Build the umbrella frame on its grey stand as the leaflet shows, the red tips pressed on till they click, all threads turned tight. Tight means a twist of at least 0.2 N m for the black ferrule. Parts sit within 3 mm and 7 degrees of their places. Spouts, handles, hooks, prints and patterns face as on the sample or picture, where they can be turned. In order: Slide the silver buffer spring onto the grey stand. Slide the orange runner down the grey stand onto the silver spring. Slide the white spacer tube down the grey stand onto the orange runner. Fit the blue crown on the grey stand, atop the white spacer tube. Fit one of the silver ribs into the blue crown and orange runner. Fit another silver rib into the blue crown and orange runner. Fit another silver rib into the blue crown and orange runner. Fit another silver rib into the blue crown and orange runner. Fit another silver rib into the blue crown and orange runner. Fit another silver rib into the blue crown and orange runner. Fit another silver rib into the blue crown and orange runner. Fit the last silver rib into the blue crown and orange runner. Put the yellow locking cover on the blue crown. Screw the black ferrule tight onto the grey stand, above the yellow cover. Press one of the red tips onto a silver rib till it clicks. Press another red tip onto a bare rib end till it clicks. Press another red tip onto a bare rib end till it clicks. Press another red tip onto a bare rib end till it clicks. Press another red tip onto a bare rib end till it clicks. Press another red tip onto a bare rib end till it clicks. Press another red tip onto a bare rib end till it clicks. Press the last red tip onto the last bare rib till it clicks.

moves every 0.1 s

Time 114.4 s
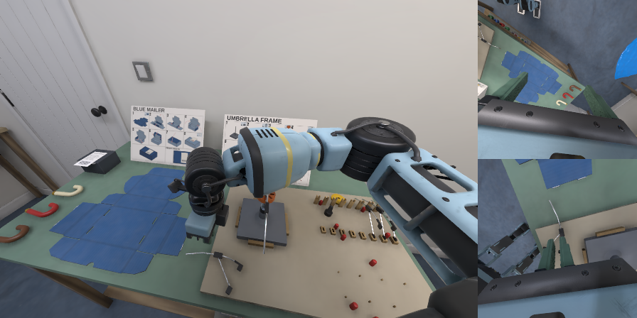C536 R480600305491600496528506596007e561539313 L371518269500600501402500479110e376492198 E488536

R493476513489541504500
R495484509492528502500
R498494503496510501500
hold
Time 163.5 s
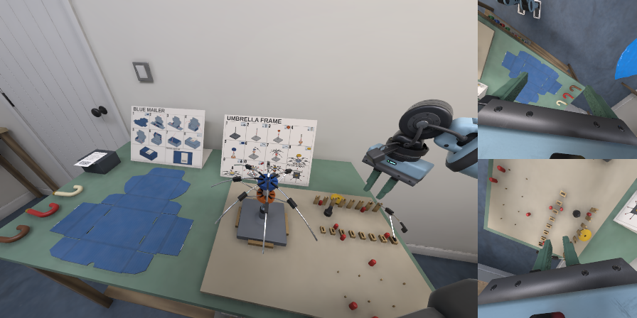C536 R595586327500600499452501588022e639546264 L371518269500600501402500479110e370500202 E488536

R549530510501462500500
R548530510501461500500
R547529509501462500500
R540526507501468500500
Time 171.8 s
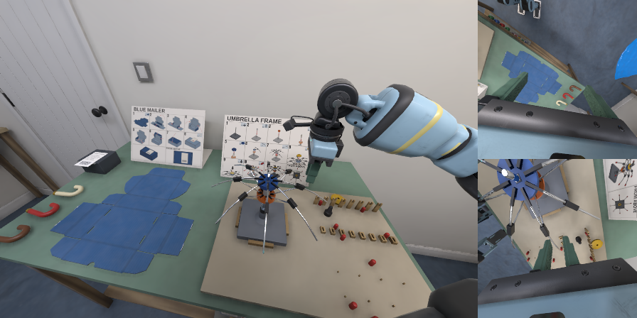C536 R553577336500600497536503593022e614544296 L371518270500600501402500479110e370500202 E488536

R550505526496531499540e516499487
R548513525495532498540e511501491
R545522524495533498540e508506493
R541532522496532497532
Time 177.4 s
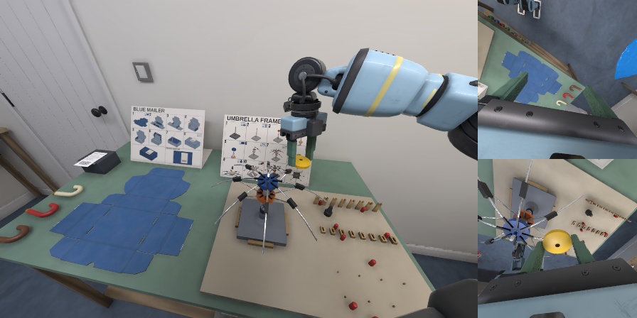C536 R540568340510598483589499545053e595522302 L371518269500600501402500479110e370500202 E488536

R450500485499489500500
R460501488499491500500
R473502492499494501500
R485504496500497501500
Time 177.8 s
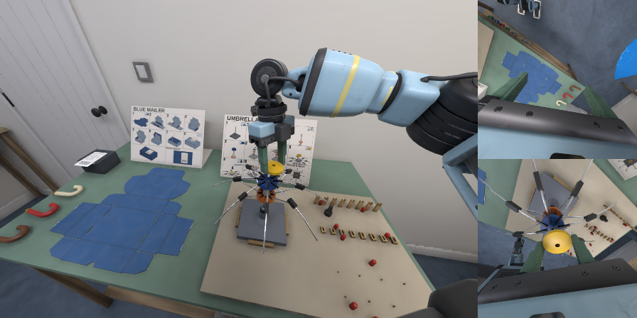C536 R523568335512598483582499557053e583521307 L371518269500600501402500479110e371500201 E488536

R494503499500499500500
hold
hold
hold
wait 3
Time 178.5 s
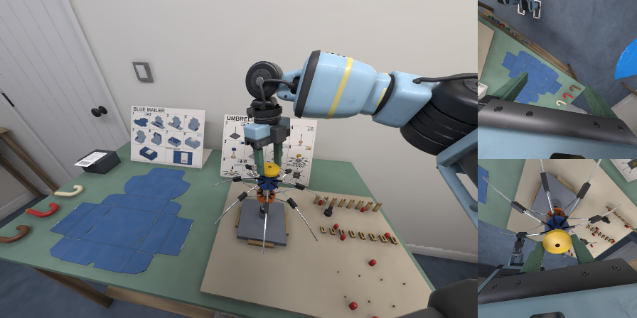C536 R521569334512598483581500558053e581521307 L371518269500600501402500479110e370500201 E488536

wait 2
R500504500
R500509501
R501511501
R501509500
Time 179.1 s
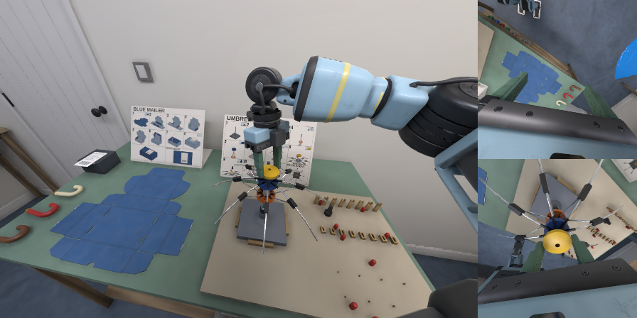C536 R521571334512598483581500558053e582523307 L371518269500600501402500479110e370500202 E488536

hold
R500501500
hold
hold
R500506500
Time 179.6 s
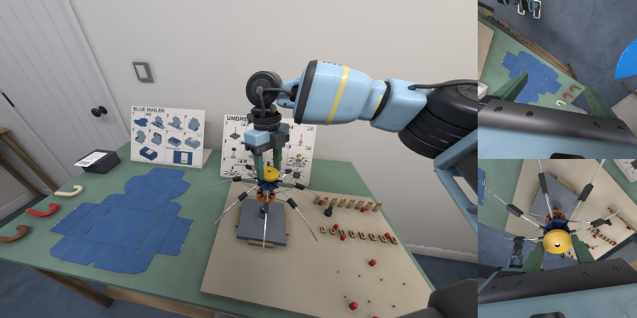C536 R521573334512598483581500558053e582523308 L371518269500600501402500479110e370500201 E488536

R500512500
R500512500
R500509500
R500505500
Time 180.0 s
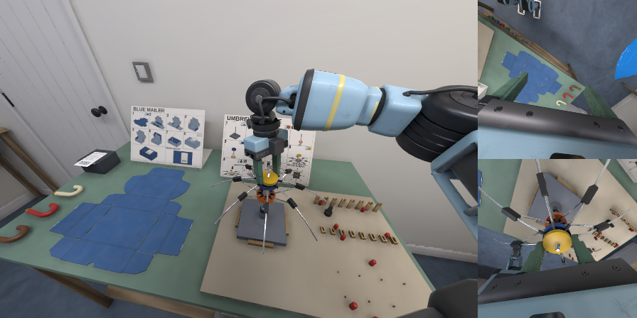C536 R521578334512598483581500558053e582526308 L371518269500600501402500479110e370500201 E488536

hold
hold
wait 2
R500503500500499500500
R500503500500497500500
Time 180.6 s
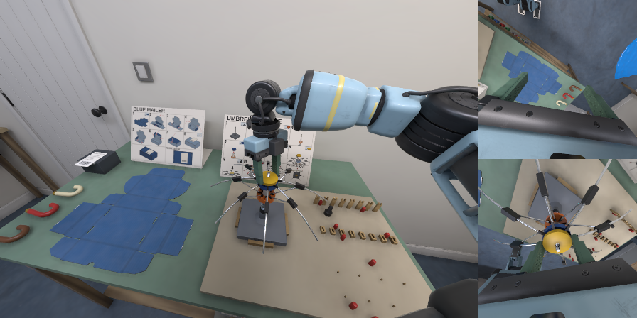C536 R521578334512598483581500559053e582526308 L371518269500600501402500479110e370500202 E488536

hold
hold
hold
R500503500500498500500
R500503500500497500500
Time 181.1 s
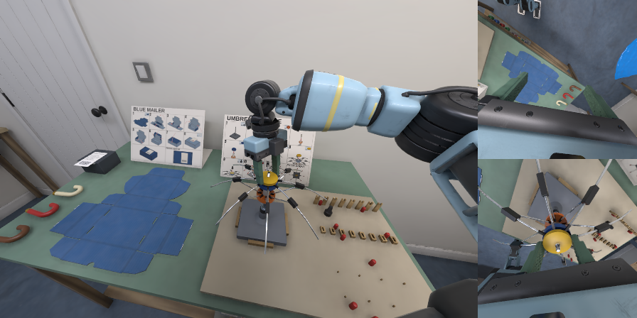C536 R521578334513598484579500561053e582526308 L371518269500600501402500479110e370500202 E488536

R500503500500497500500
hold
hold
R500503500500501500500
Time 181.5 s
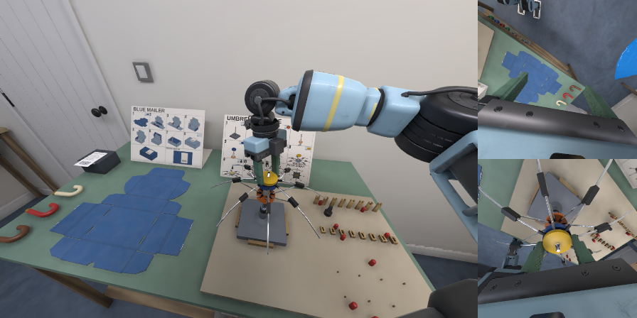C536 R521578334513598484578500563053e582526308 L371518269500600501402500479110e370500202 E488536

R500503500500502500500
R500503500500502500500
hold
hold
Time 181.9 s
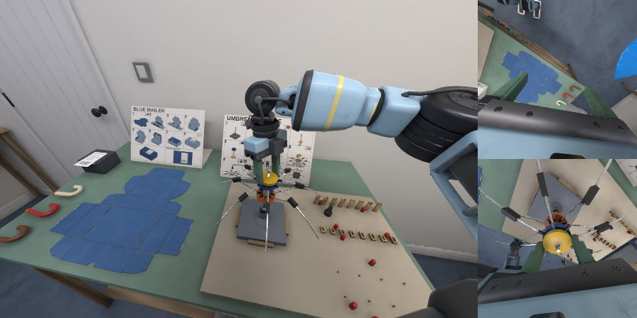C536 R521578334513598484579500561053e582526308 L371518269500600501402500479110e370500202 E488536

R500501500500500500513
hold
R500500500
hold
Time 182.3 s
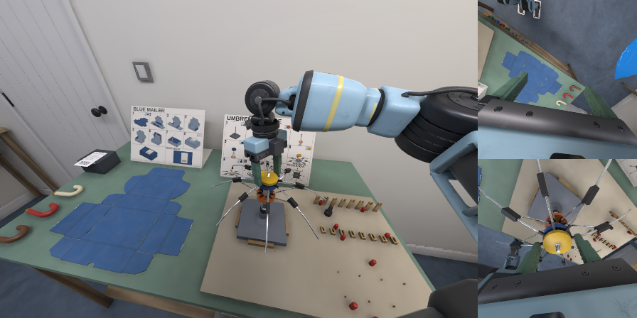C536 R521578334513598484579500561066e582526308 L371518269500600501402500479110e370500201 E488536

hold
hold
hold
hold
R500500500500500500480
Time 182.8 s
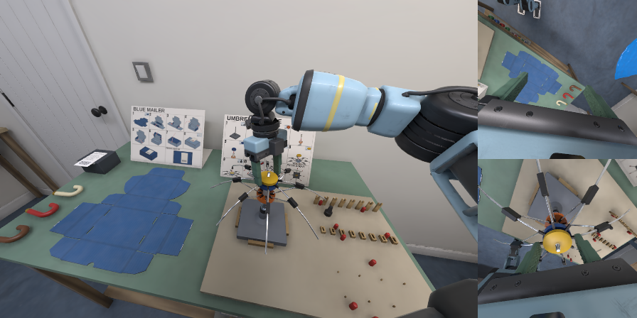C536 R521578334513598484579500561065e582526308 L371518269500600501402500479110e370500201 E488536

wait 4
R500500500500500500492
hold
hold
R500501500
R500502500
R500502500500501500500
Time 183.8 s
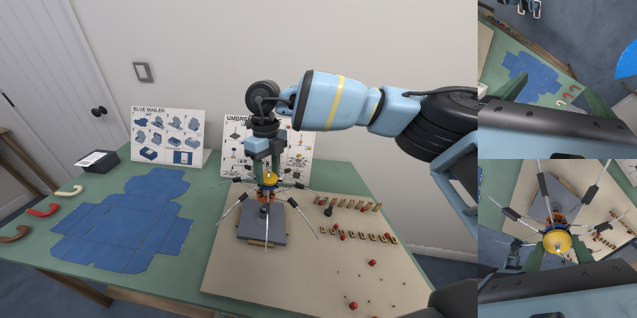C536 R521578334513598484579500561053e582526308 L371518269500600501402500479110e370500202 E488536

R500502500500502500500
hold
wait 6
R500502500500501500500
Re500498500
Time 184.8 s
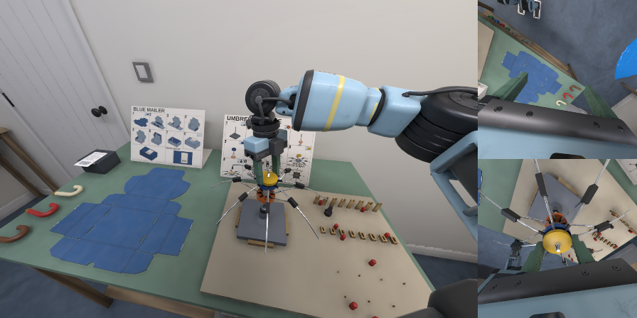C536 R521578334512598484581500559053e582526308 L371518269500600501402500479110e370500202 E488536

R500502500500501500500
hold
hold
hold
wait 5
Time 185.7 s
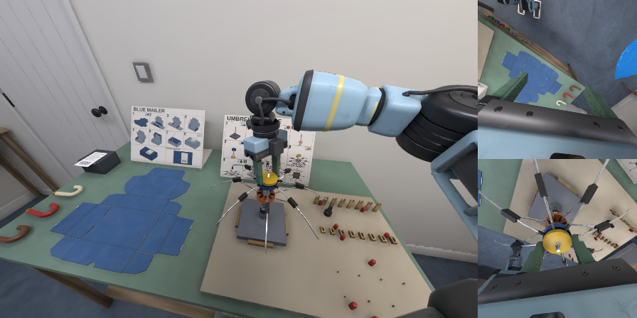C536 R521578334512598484581500558053e582525308 L371518270500600501402500479110e370500202 E488536

R500501500500500500513
R500500500
hold
hold
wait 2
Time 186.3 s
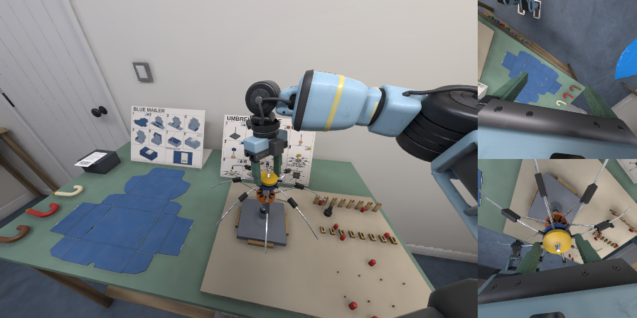C536 R521578334512598484581499558066e582525308 L371518270500600501402500479110e370500202 E488536

R500485503
R503473508
R521478518501498502500
R540491526502496503500
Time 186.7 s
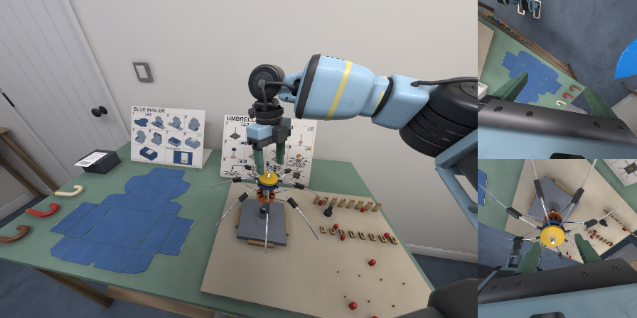C536 R525570338511598485580500559066e584523307 L371518270500600501402500479110e371500202 E488536

R550500529503495503500e531503491
R552505526503495503476
R551513520503495503500
R549523513503494503500
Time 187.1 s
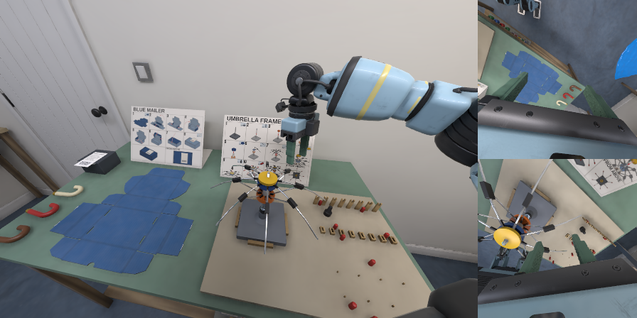C536 R547572349508599489576501565049e598526303 L371518270500600501402500479110e370500202 E488536

R546533503503494503500
R542540495504495503500
R538544490504496503500
R535544488503496503500e533517476
